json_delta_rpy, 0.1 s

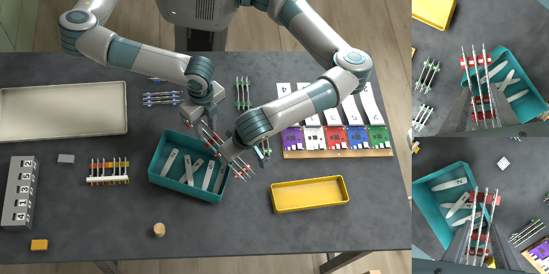R 573 135 176, 9 14 -99, -80 59 1, 38. L 635 220 176, -11 -14 -98, 81 -59 -1, 38. Base. Camera 1161 192 1349, -44 -4 -90, -20 98 6

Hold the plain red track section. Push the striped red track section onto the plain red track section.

{"right": {"position": {"x": -1.2, "y": 0.8, "z": 0.6}, "grip": 0.00}, "left": {"position": {"x": -1.2, "y": 0.8, "z": 0.6}, "grip": 0.22}, "base": {"forward": -22.2, "left": 9.9, "turn_left": 0.1}}
